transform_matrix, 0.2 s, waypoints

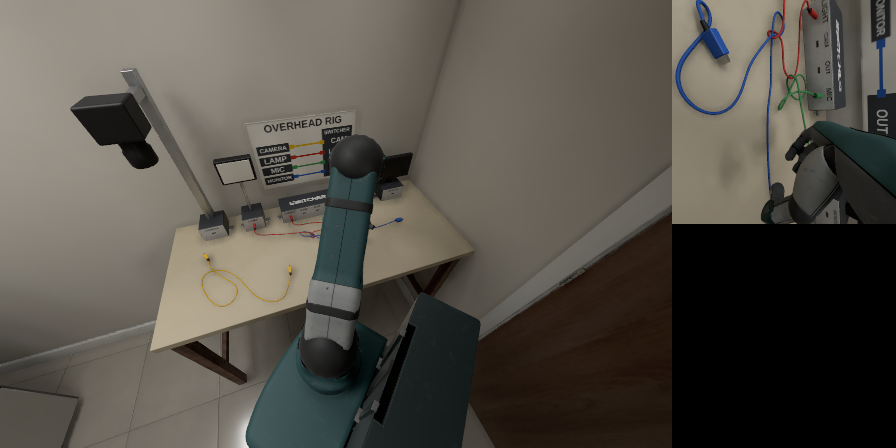R 211 -530 918, -45 -38 -81, 88 -34 -33, 23, tips 16 20 106, 16 73 108, 6 43 74. Base. Head -59 47. Camera -19 104 1629, 36 -59 -73, -86 -52 0
matrix: 0.150 0.880 -0.452 0.211 0.862 -0.339 -0.375 -0.530 -0.484 -0.333 -0.809 0.918; gripper: 0.023; thumb: 0.016 0.020 0.106; index: 0.016 0.073 0.108; middle: 0.006 0.043 0.074
base: 0.000 0.000 0.000
head: -1.027 0.814

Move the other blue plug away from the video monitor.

matrix: 0.302 0.841 -0.448 0.192 0.827 -0.465 -0.316 -0.559 -0.475 -0.275 -0.836 0.916; thumb: 0.016 0.021 0.106; middle: 0.006 0.043 0.075
